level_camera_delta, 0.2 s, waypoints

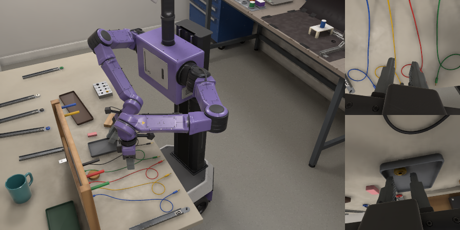R -293 1138 1204, -55 81 -21, 36 0 -93, 28. L -169 1049 962, 0 100 0, -9 0 100, 28. Base. Camera 1169, 0 64 77, 100 0 0

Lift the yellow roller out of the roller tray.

R501508501500500500500 L500500500
